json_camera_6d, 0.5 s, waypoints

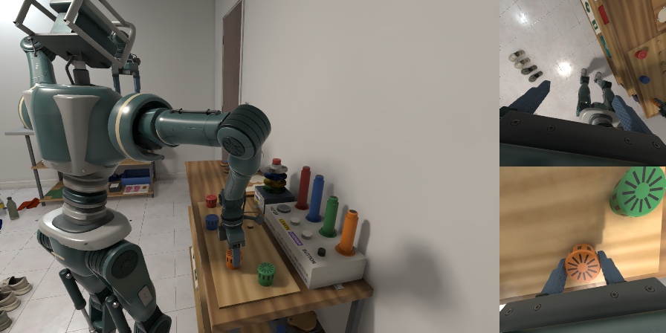R -50 288 817, 2 94 34, 29 32 -90, 52. L -527 -318 1098, -5 95 32, 90 18 -41, 110. Base. Camera 583, 5 -95 -32
{"right": {"position": [-0.050, 0.288, 0.817], "rotation": [0.958, -0.113, 0.265, 0.287, 0.322, -0.902], "gripper": 0.052}, "left": {"position": [-0.527, -0.318, 1.098], "rotation": [0.442, -0.270, 0.855, 0.896, 0.183, -0.405], "gripper": 0.110}, "base": [0.000, 0.000, 0.000]}

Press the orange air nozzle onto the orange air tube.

{"right": {"position": [0.069, 0.188, 0.784], "rotation": [0.958, -0.114, 0.264, 0.287, 0.323, -0.902], "gripper": 0.041}, "left": {"position": [-0.528, -0.318, 1.098], "rotation": [0.442, -0.271, 0.855, 0.896, 0.183, -0.405], "gripper": 0.110}, "base": [0.000, 0.000, 0.000]}
